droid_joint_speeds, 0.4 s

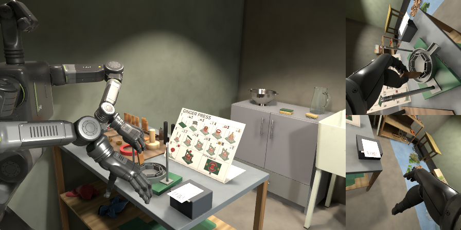R joints 69 89 -79 123 -126 57 -125, 402 -404 990, 0 0 -100, 99 -17 0, 96, tips 15 -12 123, 21 106 124, 4 106 125, -13 107 122, -28 104 102. L joints 92 22 -119 119 25 -72 65, 440 43 936, 39 36 -85, -71 71 -3, 3, tips 15 -37 124, 23 -55 125, 7 -54 125, -10 -43 56, -22 -42 51. Torso joints 360. Base. Camera 435 -1117 1434, 13 95 -28, 99 -13 1

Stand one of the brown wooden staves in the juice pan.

[0.00, 0.00, 0.00, 0.00, -0.01, 0.00, 0.00, 0.00, 0.000, 0.000, 0.000, 0.000, 0.000, 0.000, 0.000, 0.000, 0.000, 0.000, 0.000, 0.000, 0.000, 0.000, 0.000, -0.02, 0.00, 0.00, -0.01, -0.02, 0.00, 0.00, 1.00, 0.000, 0.000, 0.000, 0.000, 0.000, 0.000, 0.000, 0.000, 0.000, 0.000, 0.000, 0.000, 0.000, 0.000, 0.000, 0.002, 0.000, 0.000, 0.000]
